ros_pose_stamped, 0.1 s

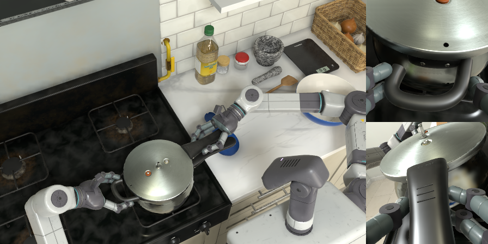R 487 70 153, -23 92 -32, 95 14 -29, 31, tips 0 -25 145, 12 29 146, -12 18 144. L 466 364 132, 9 -78 -62, -99 -11 0, 80, tips 0 51 145, 12 -45 146, -12 -47 146. Camera -85 452 1214, 52 -28 -80, -46 -89 2
right_pose: {position: {x: 0.4873, y: 0.0704, z: 0.1526}, orientation: {x: -0.594, y: -0.555, z: -0.281, w: 0.510}}
right_gripper: {position: 0.0306}
right_thumb: {thumb_x: 0.0000, thumb_y: -0.0246, thumb_z: 0.1452}
right_index: {index_x: 0.0115, index_y: 0.0286, index_z: 0.1455}
right_middle: {middle_x: -0.0115, middle_y: 0.0176, middle_z: 0.1436}
left_pose: {position: {x: 0.4665, y: 0.3640, z: 0.1316}, orientation: {x: 0.670, y: -0.599, z: 0.326, w: 0.293}}
left_gripper: {position: 0.0804}
left_thumb: {thumb_x: 0.0000, thumb_y: 0.0513, thumb_z: 0.1453}
left_index: {index_x: 0.0115, index_y: -0.0450, index_z: 0.1462}
left_middle: {middle_x: -0.0115, middle_y: -0.0474, middle_z: 0.1462}

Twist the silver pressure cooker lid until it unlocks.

right_pose: {position: {x: 0.5020, y: 0.0731, z: 0.1512}, orientation: {x: -0.570, y: -0.580, z: -0.258, w: 0.522}}
right_gripper: {position: 0.0151}
right_thumb: {thumb_x: 0.0000, thumb_y: 0.0050, thumb_z: 0.1316}
right_index: {index_x: 0.0115, index_y: 0.0006, index_z: 0.1375}
right_middle: {middle_x: -0.0115, middle_y: 0.0106, middle_z: 0.1416}
left_pose: {position: {x: 0.4676, y: 0.3620, z: 0.1311}, orientation: {x: 0.669, y: -0.600, z: 0.326, w: 0.294}}
left_gripper: {position: 0.0657}
left_thumb: {thumb_x: 0.0000, thumb_y: 0.0163, thumb_z: 0.1397}
left_index: {index_x: 0.0115, index_y: -0.0196, index_z: 0.1426}
left_middle: {middle_x: -0.0115, middle_y: -0.0185, middle_z: 0.1424}
